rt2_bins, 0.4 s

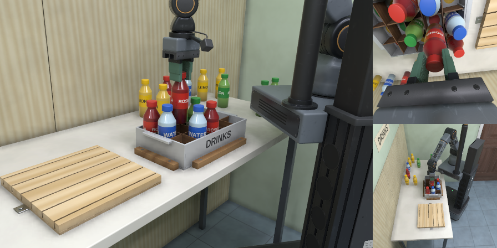R 85 455 222, 0 1 -100, -61 79 0, 29. Base. Camera -778 630 388, 92 -21 -33, -21 -98 4

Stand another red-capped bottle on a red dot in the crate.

0 123 124 126 128 128 128 255 128 128 128
